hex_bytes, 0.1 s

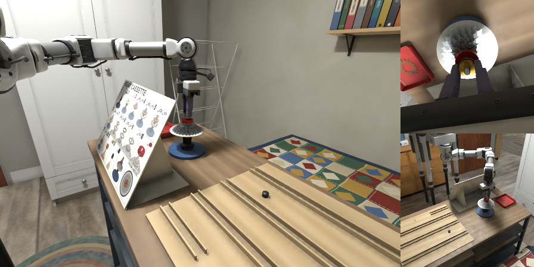R -42 213 730, 0 100 0, 46 0 -89, 25. Base. Camera 377, 1 38 93, 100 -3 0

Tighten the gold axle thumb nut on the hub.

8007FF8007F38018A8FFF800800800
